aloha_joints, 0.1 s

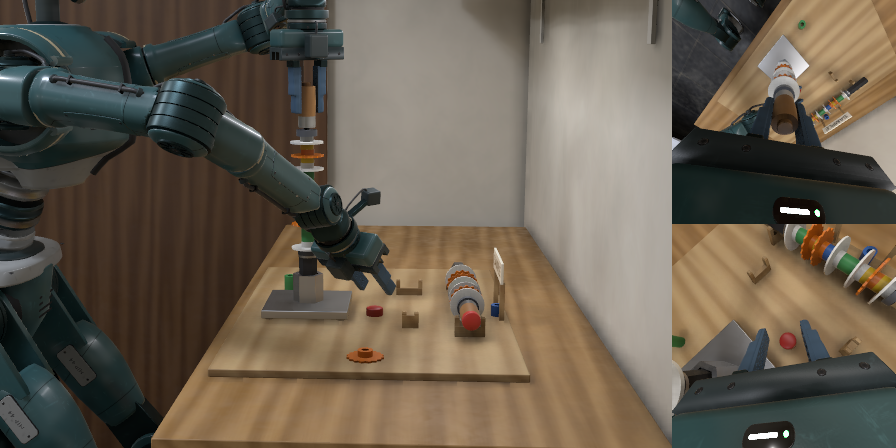R joints 87 28 -118 88 -105 16 16, 560 -20 64, 40 59 -70, 83 -56 0, 45. L joints 108 11 -81 80 -75 106 -166, 449 6 353, 0 2 -100, 85 52 1, 28. Torso joints 359. Base. Camera 608 -1625 453, -7 98 -18, 100 7 0
[1.877, 0.199, -1.417, 1.401, -1.305, 1.842, -2.903, 0.26, 1.514, 0.491, -2.057, 1.527, -1.836, 0.276, 0.281, 0.41, 0.359, 0.000, 0.000, 0.000]

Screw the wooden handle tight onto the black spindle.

[1.878, 0.193, -1.417, 1.391, -1.297, 1.844, -2.888, 0.36, 1.498, 0.486, -2.056, 1.513, -1.844, 0.268, 0.279, 0.41, 0.359, 0.000, 0.000, 0.000]
